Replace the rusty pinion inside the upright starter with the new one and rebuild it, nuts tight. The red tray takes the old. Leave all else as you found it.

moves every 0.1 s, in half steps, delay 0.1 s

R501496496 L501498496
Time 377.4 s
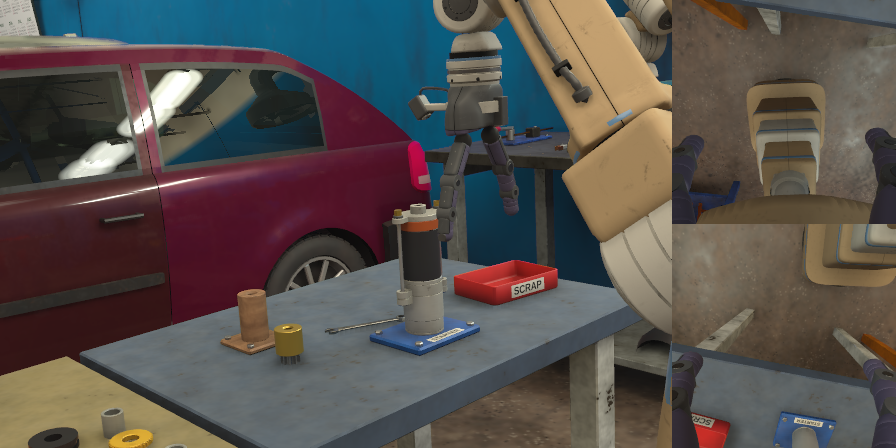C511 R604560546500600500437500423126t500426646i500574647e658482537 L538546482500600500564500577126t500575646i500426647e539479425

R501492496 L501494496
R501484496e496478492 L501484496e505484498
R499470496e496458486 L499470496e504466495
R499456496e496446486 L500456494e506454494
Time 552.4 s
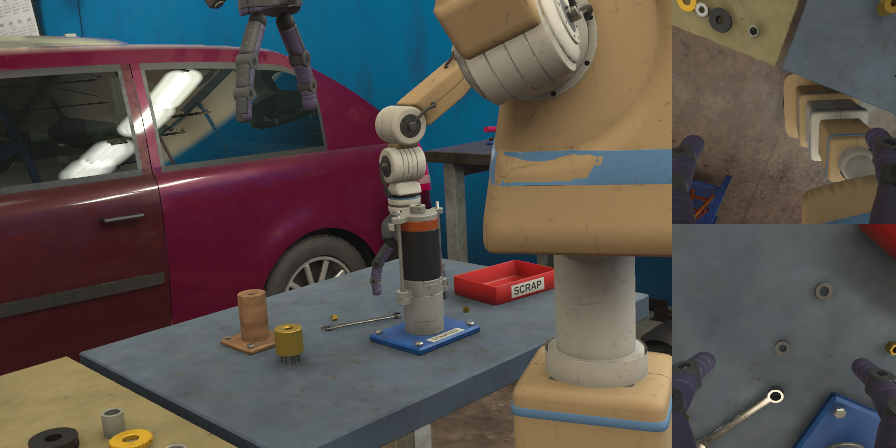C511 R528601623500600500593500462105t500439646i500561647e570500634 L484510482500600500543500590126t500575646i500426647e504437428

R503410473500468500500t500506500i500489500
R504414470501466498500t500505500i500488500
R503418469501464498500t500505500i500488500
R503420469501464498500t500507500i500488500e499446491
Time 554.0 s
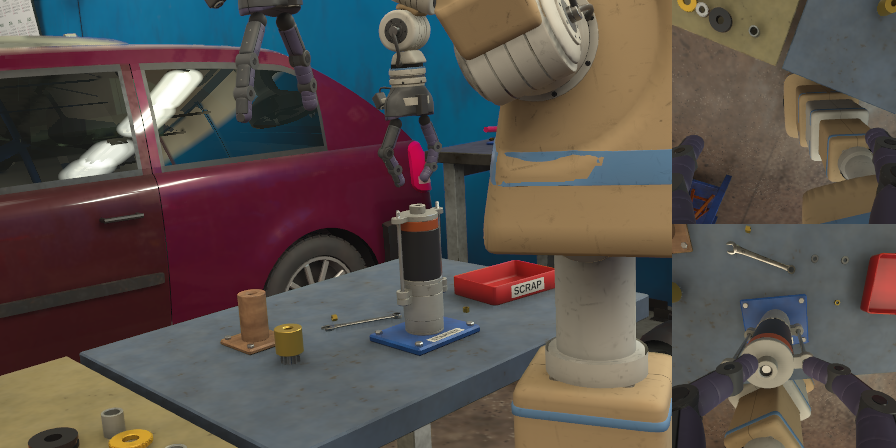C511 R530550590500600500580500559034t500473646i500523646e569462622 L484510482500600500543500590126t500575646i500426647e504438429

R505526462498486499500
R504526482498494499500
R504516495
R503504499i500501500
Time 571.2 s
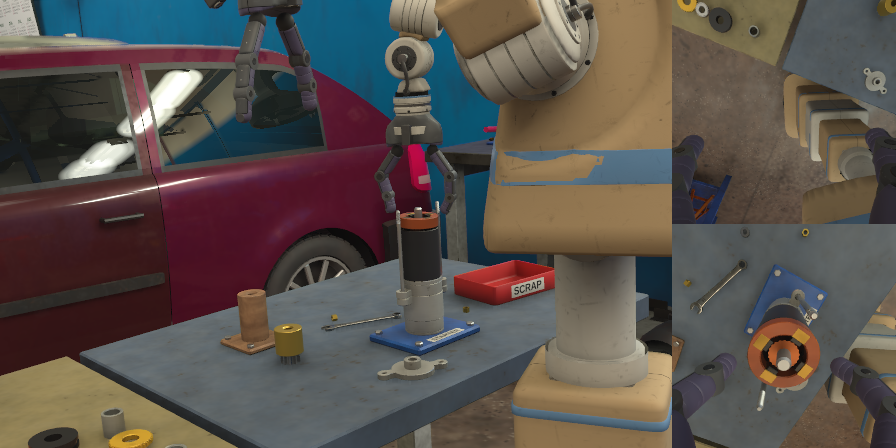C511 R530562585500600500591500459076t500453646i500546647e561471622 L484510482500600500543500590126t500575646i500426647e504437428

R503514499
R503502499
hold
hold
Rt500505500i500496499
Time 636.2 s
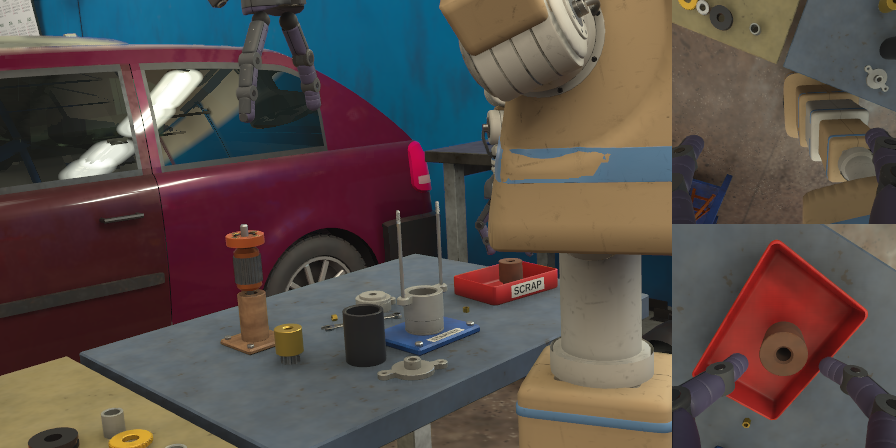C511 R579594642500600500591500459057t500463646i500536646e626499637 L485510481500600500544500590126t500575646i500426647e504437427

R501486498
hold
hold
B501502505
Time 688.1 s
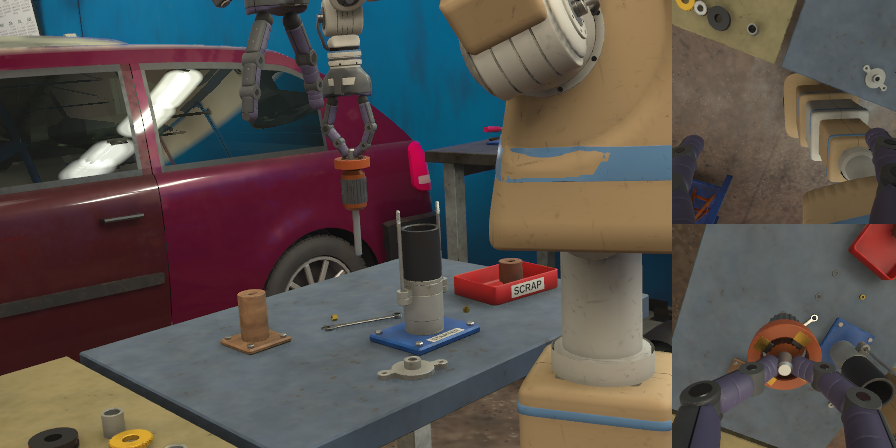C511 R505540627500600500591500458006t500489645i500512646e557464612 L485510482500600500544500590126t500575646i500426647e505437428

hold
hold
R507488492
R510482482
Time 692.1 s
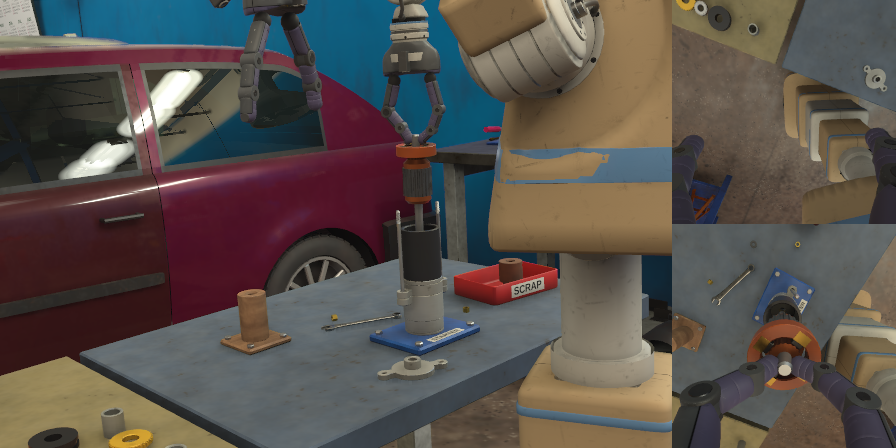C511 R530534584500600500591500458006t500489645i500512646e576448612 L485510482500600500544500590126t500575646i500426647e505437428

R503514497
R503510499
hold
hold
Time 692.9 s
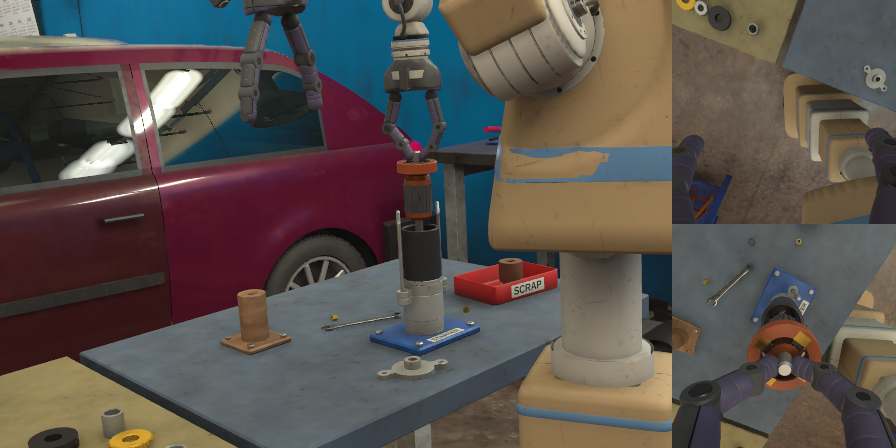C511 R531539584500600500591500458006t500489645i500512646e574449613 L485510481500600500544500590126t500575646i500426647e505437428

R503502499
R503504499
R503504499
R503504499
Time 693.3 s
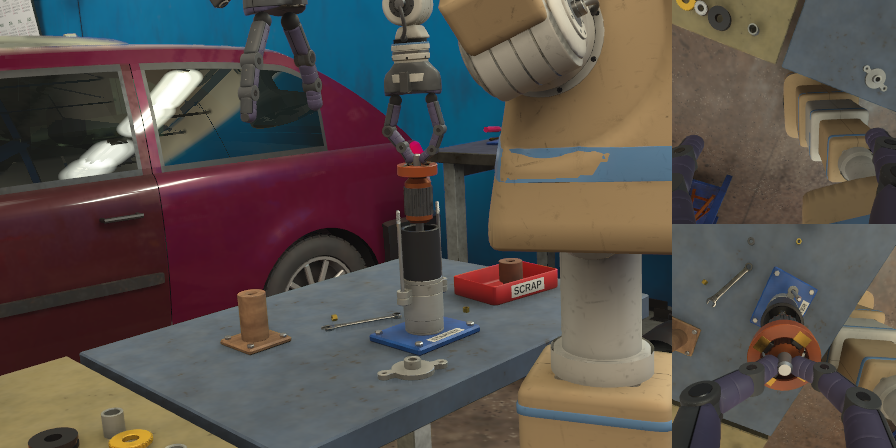C511 R531541584500600500591500458006t500489645i500512646e574450613 L485510482500600500544500590126t500575646i500426647e505437428

R503506499
R501504498
R501504498
R503504499
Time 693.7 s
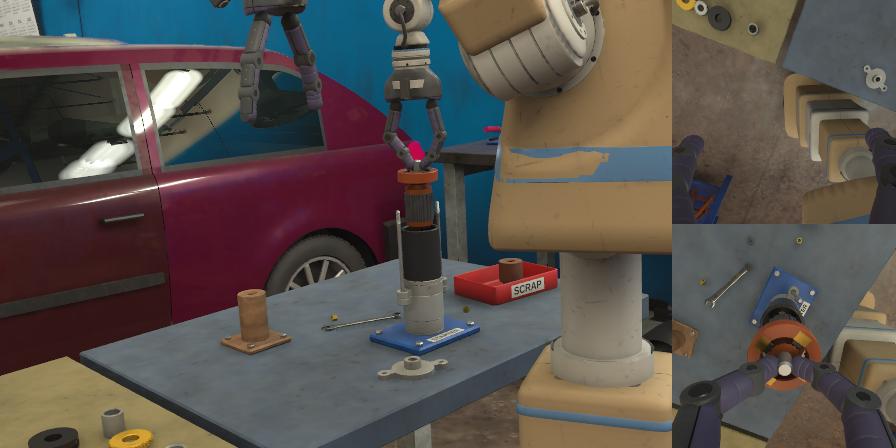C511 R530543584500600500591500458006t500489645i500512646e572451614 L485510482500600500544500590126t500575646i500426647e505437428

R503504497
R503502497
hold
hold
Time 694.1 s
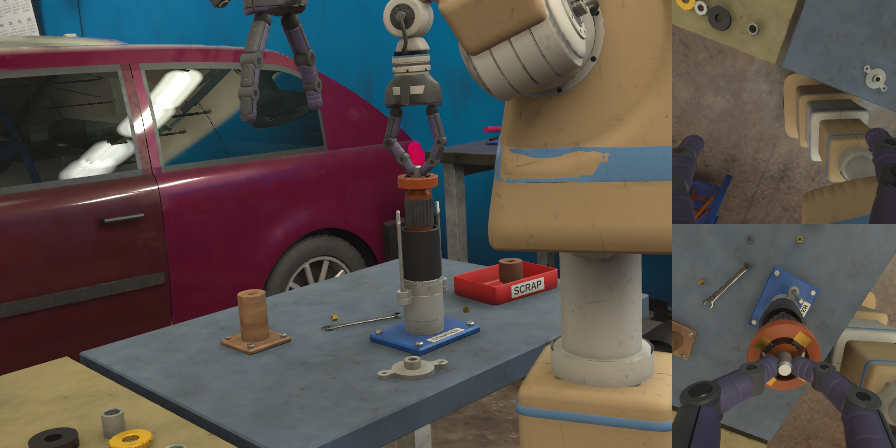C511 R531545584500600500591500458006t500489645i500512646e572452614 L485510481500600500544500590126t500575646i500426647e505437428

hold
R501502498
R502512501
R501524503
R501534503
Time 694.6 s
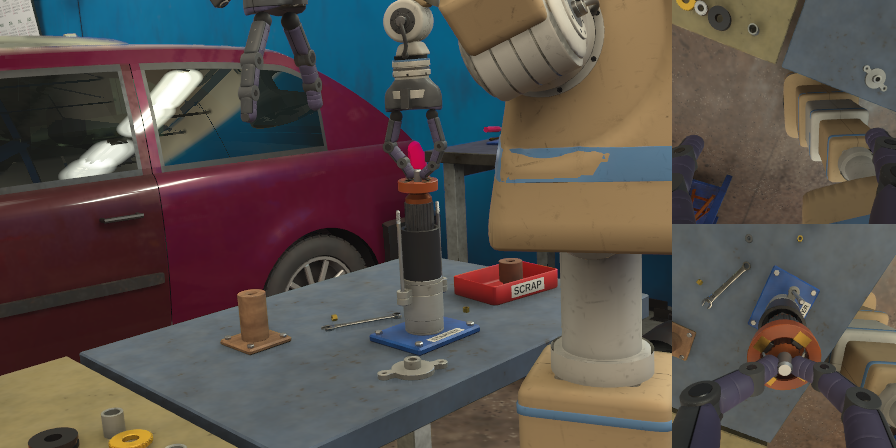C511 R530547584500600500591500458006t500489645i500512646e570454615 L485510481500600500544500590126t500575646i500426647e505437428

R502536501
R502530501
R502522501e487512500
R503512499e491506497
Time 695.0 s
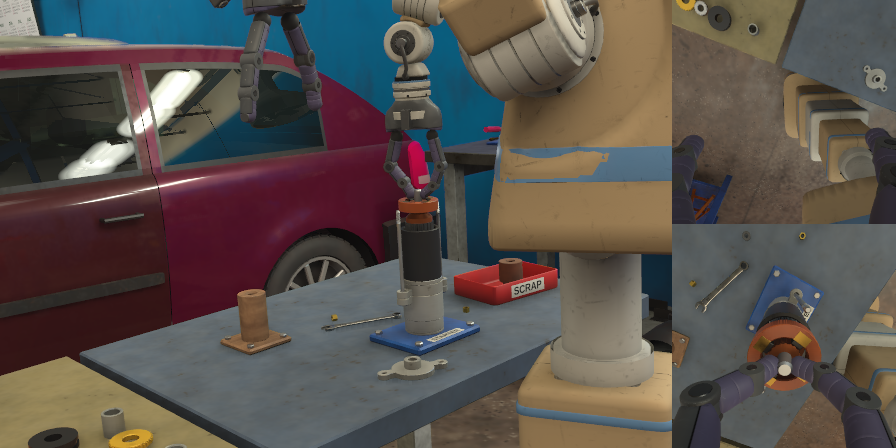C511 R530556585500600500591500458006t500489645i500512646e566459616 L485510482500600500544500590126t500575646i500426647e505437428

R503508499e492506497
R503508499
R502508501
R503508499
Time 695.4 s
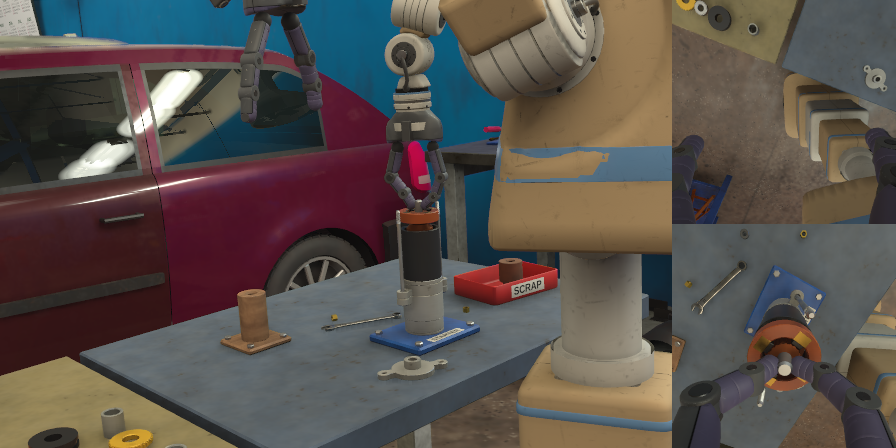C511 R530560585500600500591500458006t500489645i500512646e565461616 L485510481500600500544500590126t500575646i500426647e505437428

R503506499
R503504499
hold
hold
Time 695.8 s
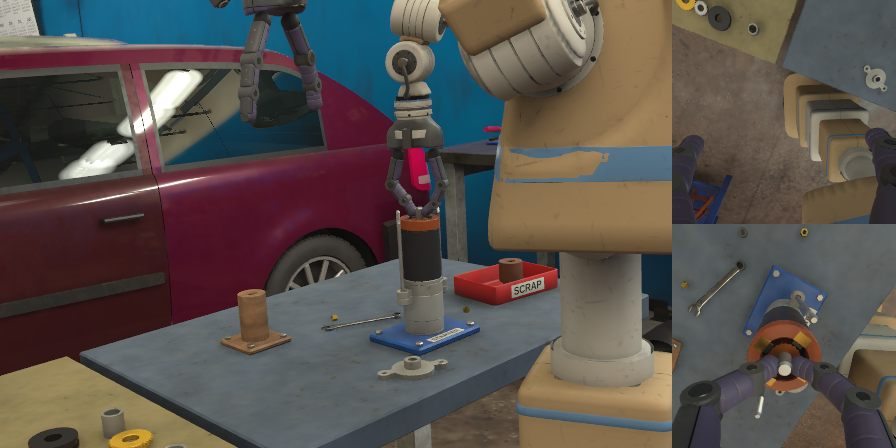C511 R530562585500600500591500458006t500489645i500512646e564462616 L485510481500600500544500590126t500575646i500426647e505437428

R503498499
hold
R503498499
hold
hold
R503494499
hold
L503498499
hold
R503494499
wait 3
R503498499t500516492i500474486
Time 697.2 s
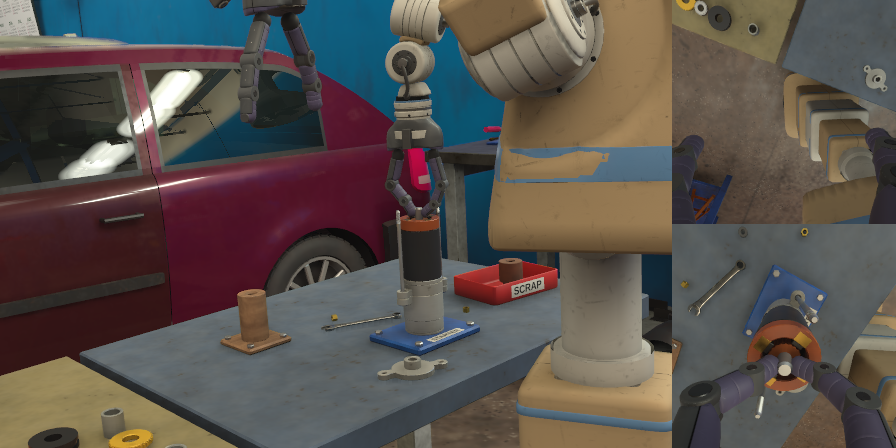C511 R530562585500600500591500458006t500489645i500512646e564462616 L485510481500600500544500590126t500575646i500426647e505437428

Rt500505498i500492497
Rt500499500i500501500
Rt500497500i500503500
Rt500495500i500506500
Rt500488500i500513500
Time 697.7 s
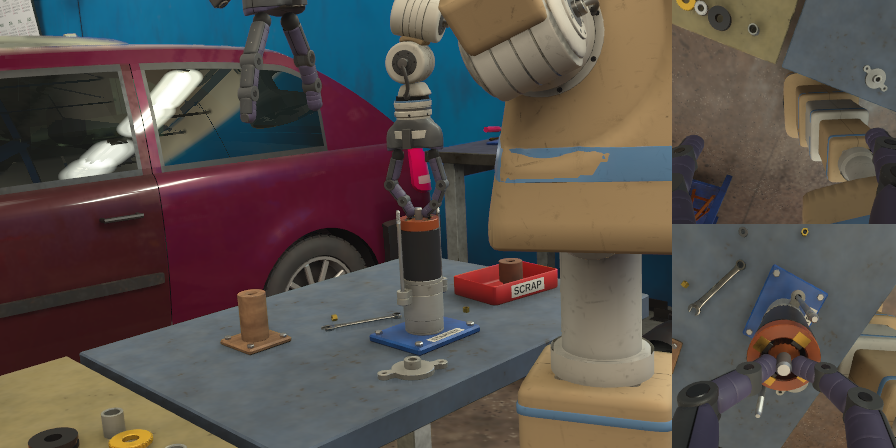C511 R530562585500600500591500458013t500485645i500515646e564462616 L485510481500600500544500590126t500575646i500426647e505437428

Rt500486500i500511500
Rt500487500i500507500
Rt500491500
hold
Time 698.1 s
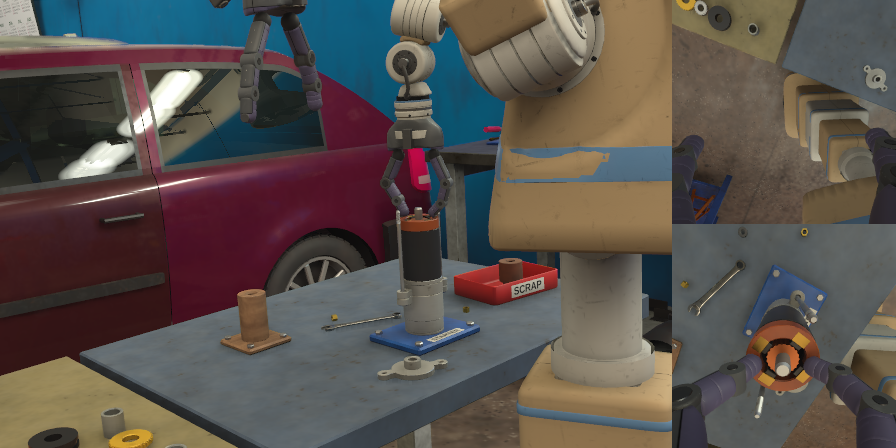C511 R530562585500600500591500458037t500471645i500525646e564462616 L485510481500600500544500590126t500575646i500426647e504437428

Rt500502500i500495499
Rt500514497i500482494
Rt500523494i500470488
Rt500524492i500471486
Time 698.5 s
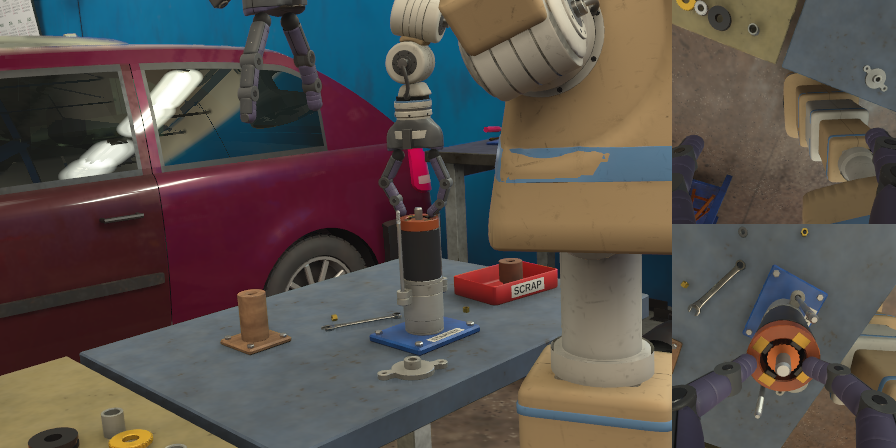C511 R530562585500600500591500458021t500477644i500514643e564462616 L485510481500600500544500590126t500575646i500426647e504437428

Rt500493503i500516505
Rt500488505i500522507
R500494500t500487504i500524506
R503490499t500495501i500510502
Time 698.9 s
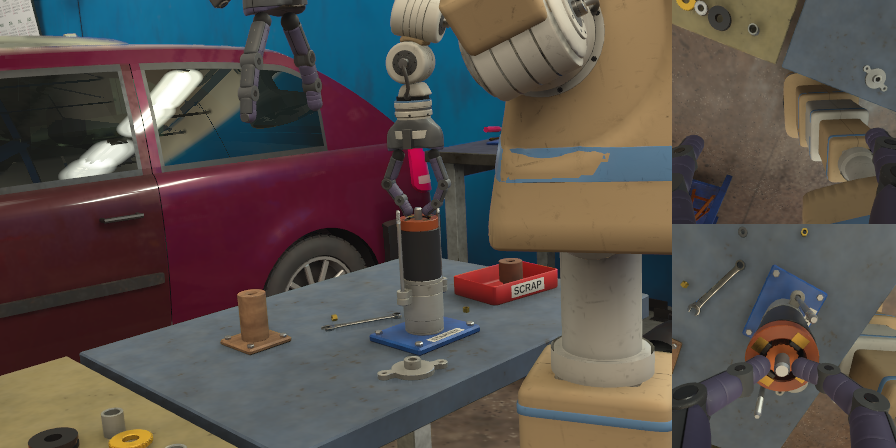C511 R530562585500600500591500458030t500476646i500523647e564462616 L485510481500600500544500590126t500575646i500426647e504437428

R504484499t500499500i500500499
R504478499t500502500i500496499
R503478499t500502500
R503486499i500498500
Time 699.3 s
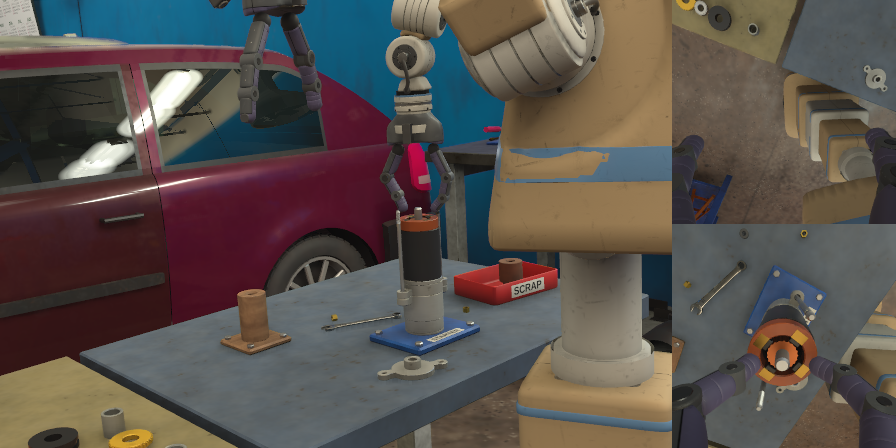C511 R531559585500600500591500458037t500473646i500527647e566460616 L485510481500600500544500590126t500575646i500426647e504437428

hold
Ri500499500
hold
R503494499
R503482499
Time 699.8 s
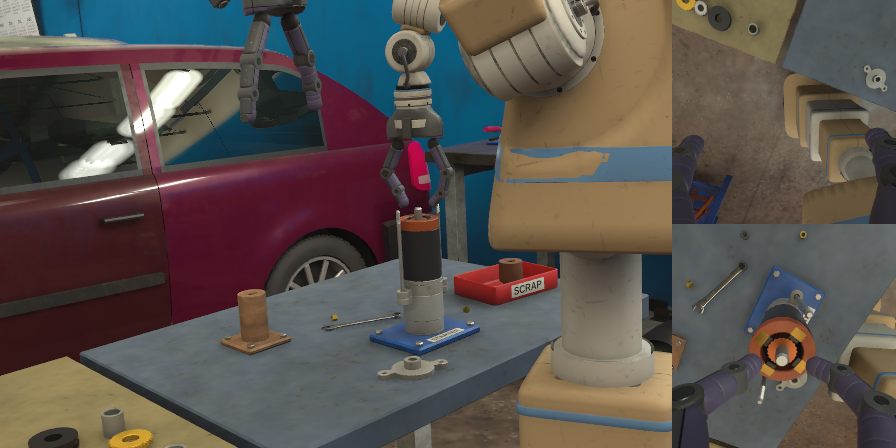C511 R531557585500600500591500458035t500474646i500525647e566459616 L485510481500600500544500590126t500575646i500426647e504437428

R500468494500498500500
R494458468500490500500
R487462440500480500500
R484488420500474500500
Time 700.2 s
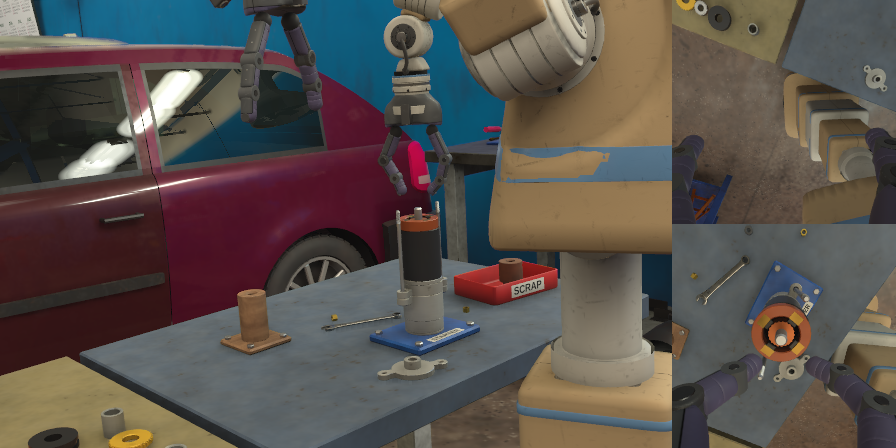C511 R529550579500600500594500465035t500474646i500525647e565455612 L485510482500600500544500590126t500575646i500426647e505437428

R482520413500470500500e439504440
R484552424500468500500e433524442
R489574437500468500500
R492582446499468502500
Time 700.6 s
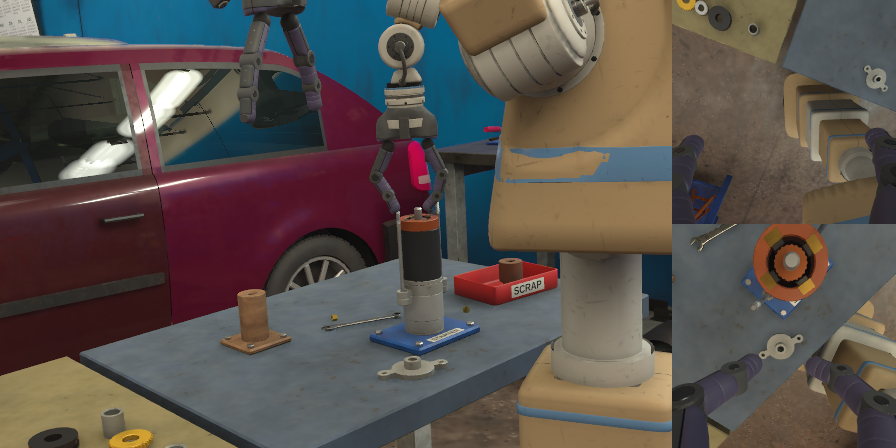C511 R525560562501600501599499488035t500474646i500525647e552459599 L485511481500600500544500590126t500575646i500426647e505437428

R492584451499468502500
R493586455497470501500
R494590457497470501500
R494592464499470502500e460570458
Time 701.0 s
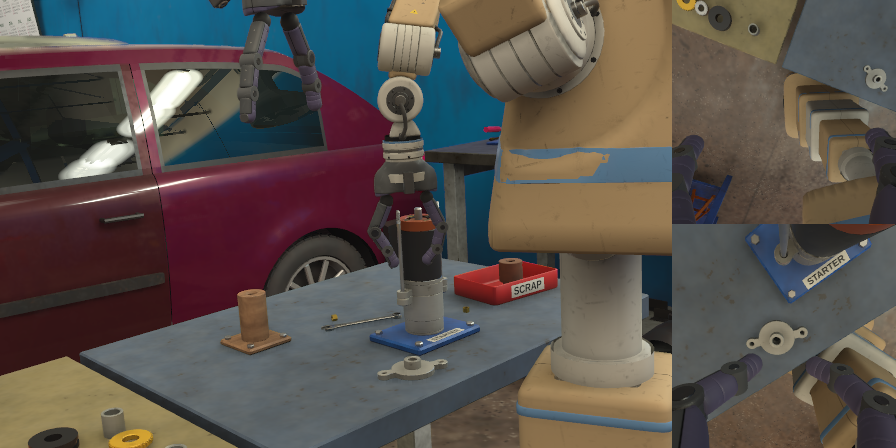C511 R523582551501600500599499514034t500474646i500525647e540473590 L485510481500600500544500590126t500575646i500426647e505437428

R496592469499472502500
R498580476499476502500e476576477
R499564485499482502500e487580495
R501548492499488502500e494570504
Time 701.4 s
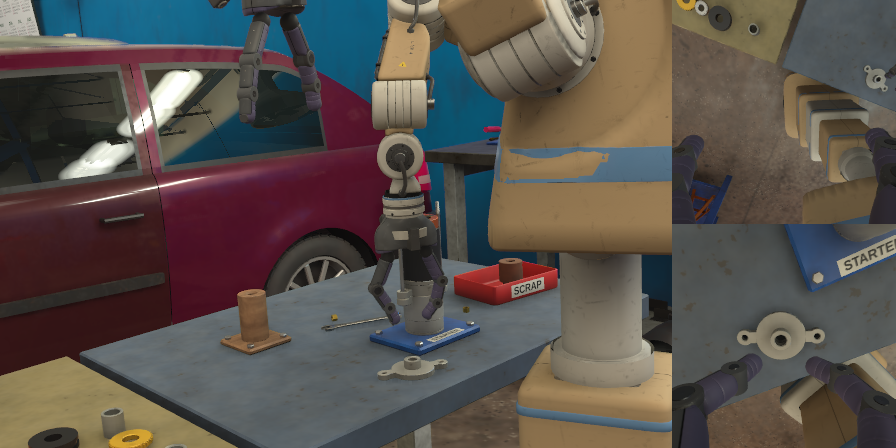C511 R522599546501600500596499530034t500474646i500525647e534490584 L485511481500600500544500590126t500575646i500426647e505437428

R501530496499494502500e497548508
R503514499e501524504
Re499508502
hold
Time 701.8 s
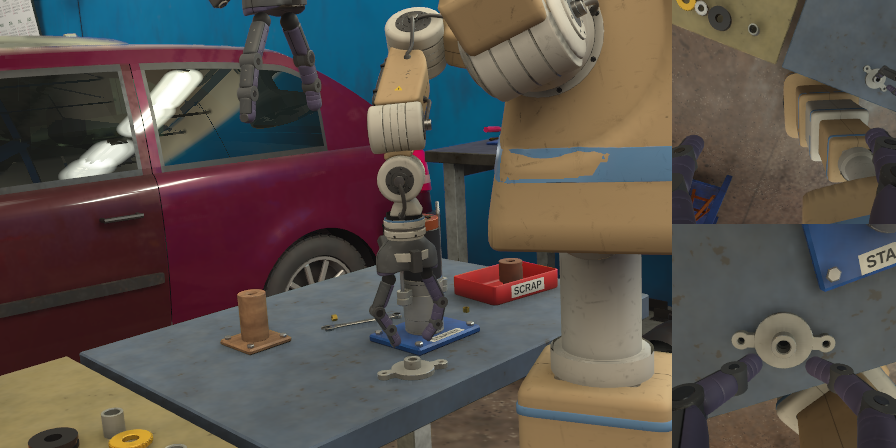C511 R522602546500600500595500531034t500474646i500525647e534496585 L485510481500600500544500590126t500575646i500426647e505437428

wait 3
R501498503
hold
hold
R504498501
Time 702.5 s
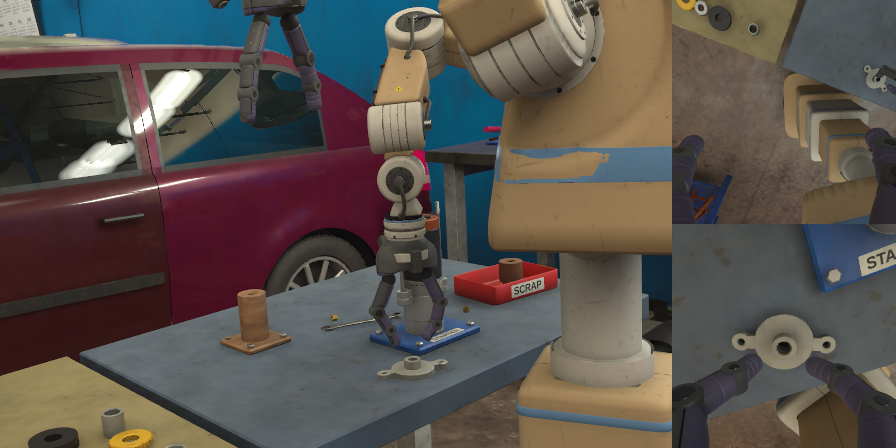C511 R521602546500600500595500531034t500474646i500525647e534496585 L485510481500600500544500590126t500575646i500426647e505437428

R504508501
R502520501e501526503
R502524501e501534503
R501520503e502532505
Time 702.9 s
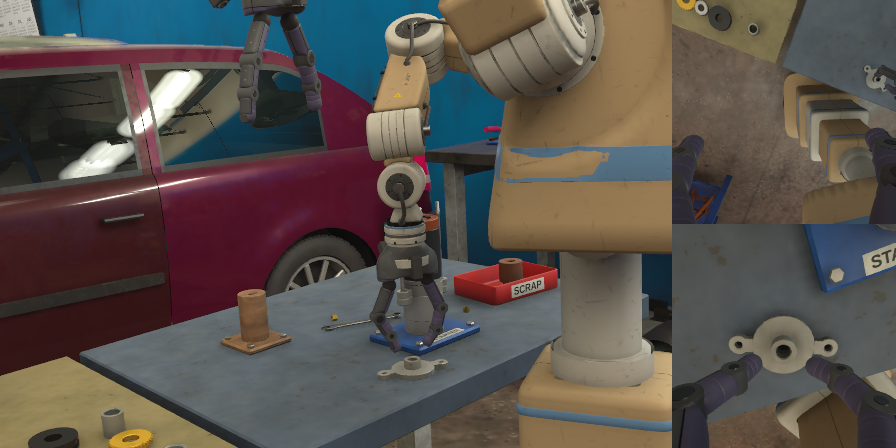C511 R521606546500600500595500531034t500474646i500525647e534500585 L485511481500600500544500590126t500575646i500426647e504437428

R504512501
hold
hold
hold
R502506501500498500500
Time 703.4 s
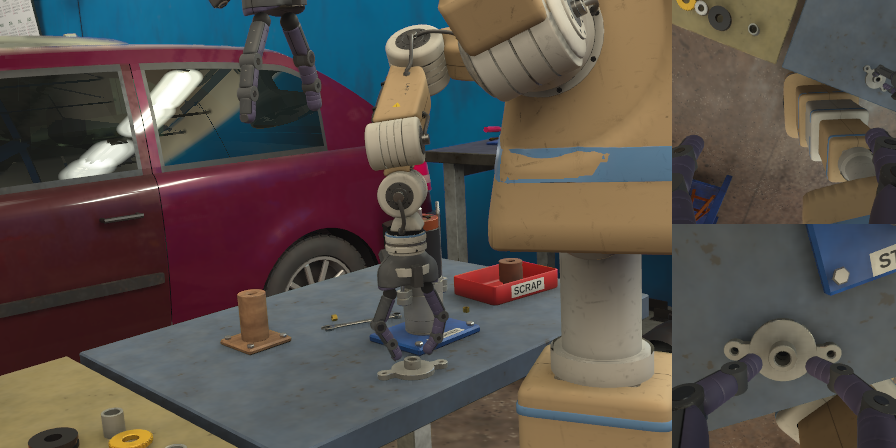C511 R521607546500600500595500531034t500474646i500525647e534503586 L485510481500600500544500590126t500575646i500426647e505437428

R502514501
R502514501
R504510499
R504504499
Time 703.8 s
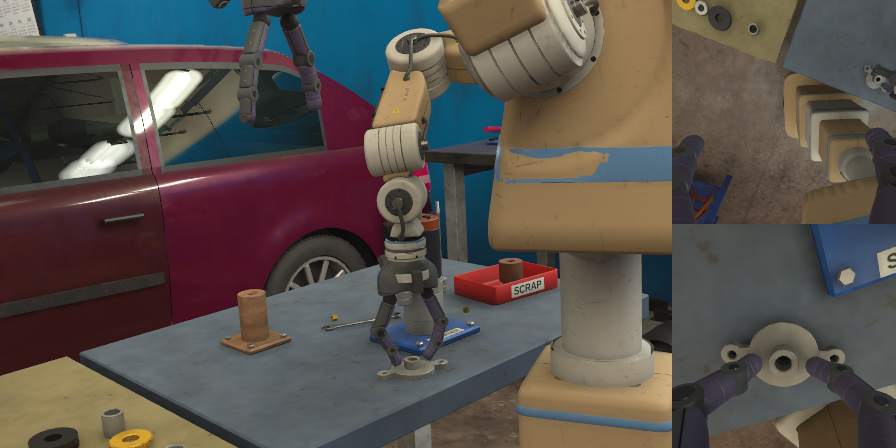C511 R521610546500600500595500532034t500474646i500525647e535505585 L485510481500600500544500590126t500575646i500426647e504437428

hold
hold
R502498501t500506500i500495500
hold
Rt500506500i500495500
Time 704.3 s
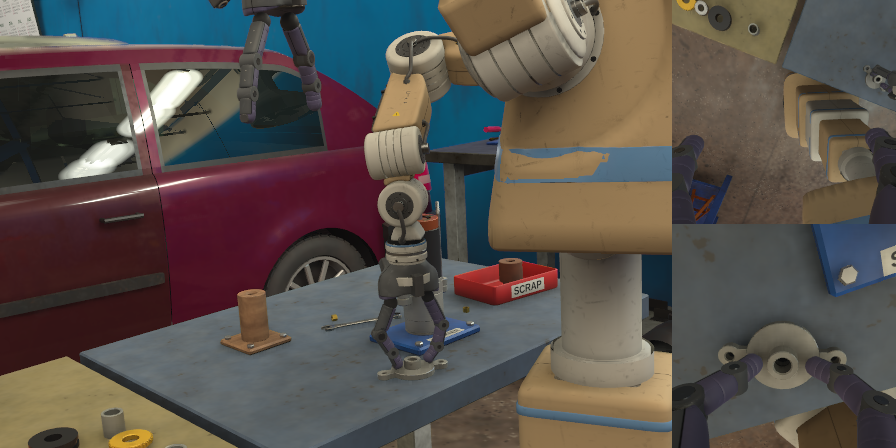C511 R521611546500600500595500532029t500477646i500523647e535505585 L485510481500600500544500590126t500575646i500426647e504437428

Rt500501500i500495500
Ri500495500
Rt500503499i500498499
Rt500507498i500494498
Rt500510497i500490496
Rt500510496i500487495
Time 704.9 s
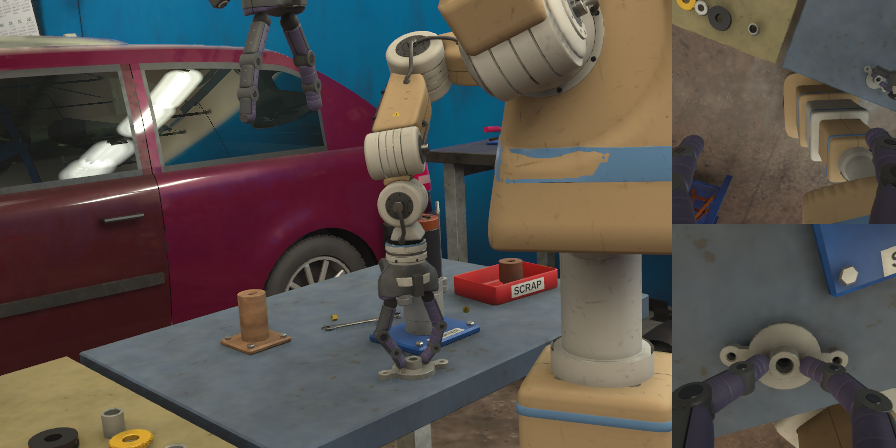C511 R521611546500600500595500532021t500482646i500519646e535505585 L485510481500600500544500590126t500575646i500426647e504437428

Ri500486495
Rt500509497
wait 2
R502490501
R502482501
R504474501
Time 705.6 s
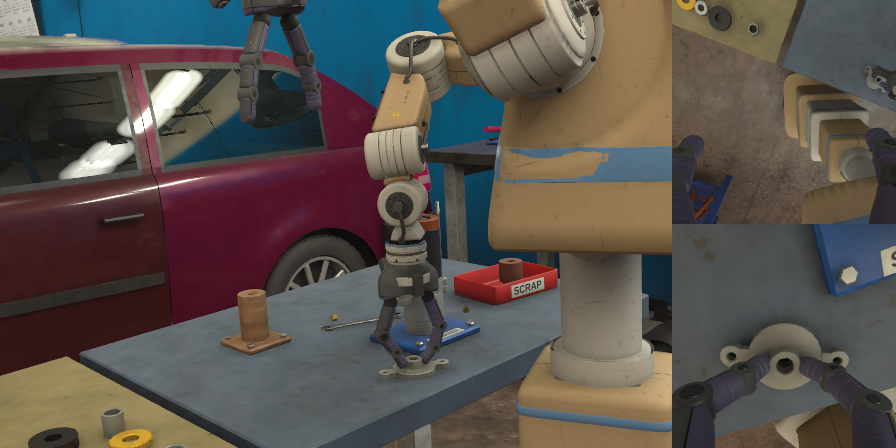C511 R521610546500600500595500532021t500482646i500519646e534504585 L485510481500600500544500590126t500575646i500426647e504437428

R504466501
R503456503
R503452503
R502450505500498500500
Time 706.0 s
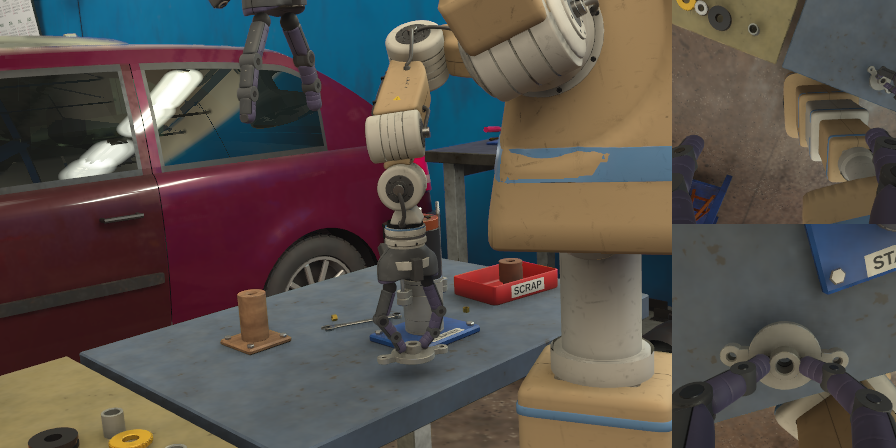C511 R522602546500600500595500532021t500482646i500519646e535498587 L485510481500600500544500590126t500575646i500426647e504437428

R504446508500494500500
R506430513500492500500
R508414520500490500500
R508404524500486500500
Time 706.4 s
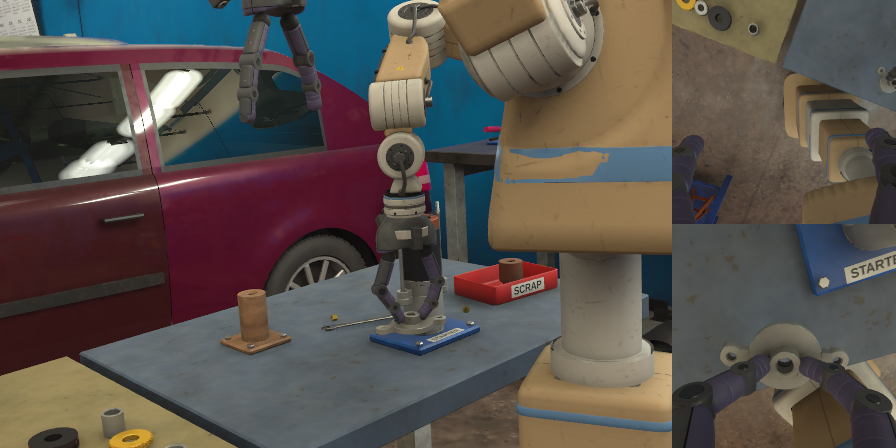C511 R522587549500600500593501537021t500482646i500519646e537487592 L485510481500600500544500590126t500575646i500426647e504437428

R508398526500486500500
R508398524501486498500e535420527
R508396526501486498500e541420523
R508398526501486498500
